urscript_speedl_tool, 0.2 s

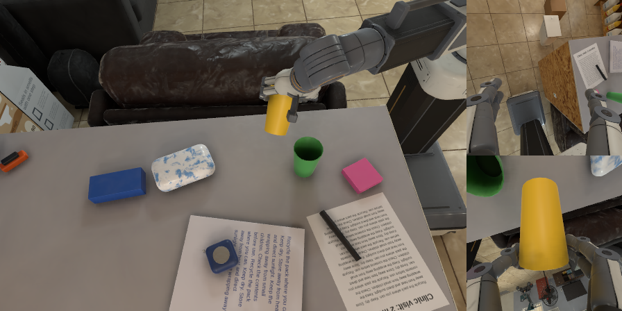R 70 570 486, -18 86 47, -96 -25 9, 64, tips 0 -43 145, 12 38 147, -12 39 147. L 721 459 140, -33 92 -23, -93 -28 23, 126, tips 0 75 145, 12 -74 147, -12 -74 147. Camera 777, -8 87 49, 100 9 0

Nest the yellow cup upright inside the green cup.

speedl(in_tool([0.020, -0.017, -0.073, -0.31, -0.39, -0.48]), a=5) # right
rq_move(155) # right
set_thumb([0.000, 0.000, 0.000]) # right
set_index([0.000, 0.000, 0.000]) # right
set_middle([0.000, 0.000, 0.000]) # right
speedl(in_tool([0.000, 0.000, 0.000, 0.00, 0.00, 0.00]), a=5) # left
rq_move(0) # left
set_thumb([0.000, 0.000, 0.000]) # left
set_index([0.000, 0.000, 0.000]) # left
set_middle([0.000, 0.000, 0.000]) # left
